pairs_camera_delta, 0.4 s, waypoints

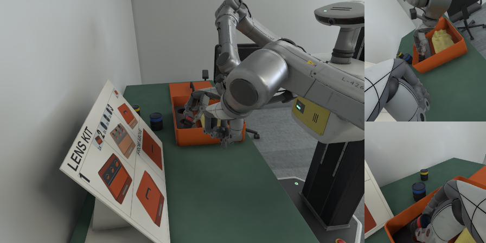R 31 -13 828, -44 89 10, -60 -38 70, 14, tips 15 30 134, 17 73 135, 7 49 67, -11 47 60. L 104 59 557, 3 87 49, 35 45 -82, 0, tips 23 -48 87, 19 -51 134, 6 -47 81, -11 -44 72. Base. Camera 1300, -3 -87 -49

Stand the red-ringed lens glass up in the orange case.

R: position x=-7 y=-1 z=-7 rotation rx=+10.6 ry=+6.2 rz=-12.3 grip=-14 thumb thumb_x=+1 thumb_y=+15 thumb_z=-4 index index_x=+1 index_y=-13 index_z=-3 middle middle_x=+0 middle_y=-1 middle_z=+1 ring ring_x=+0 ring_y=+0 ring_z=+0 | L: position x=+0 y=+0 z=+0 thumb thumb_x=+0 thumb_y=+0 thumb_z=+0 index index_x=+0 index_y=+0 index_z=+0 middle middle_x=+0 middle_y=+0 middle_z=+0 ring ring_x=+0 ring_y=+1 ring_z=+0 | base forward=+0 left=+0 turn_left=+0.0
